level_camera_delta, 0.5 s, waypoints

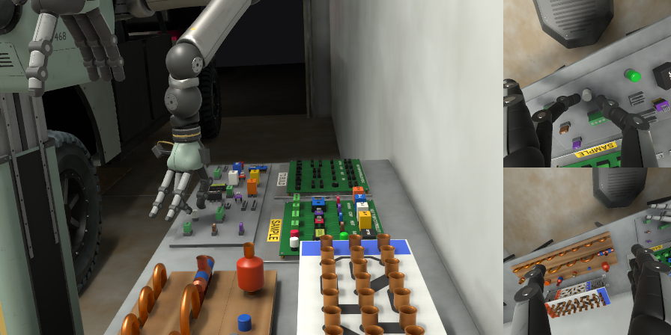R -252 74 787, 0 100 0, 37 0 93, 126, tips 0 -75 145, 23 74 147, 0 74 147, -23 74 147. L -152 403 1164, 1 100 0, 58 -1 82, 21, tips 0 22 144, 23 -100 131, 0 -17 146, -23 -100 131. Base. Camera 448, -2 27 96, 100 6 0

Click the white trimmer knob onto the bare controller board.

R500500499500500500500t500500500i500500500m500500500r500500500 L500510501500500500503t500500501i500497497m500498500r500497497 B499500500
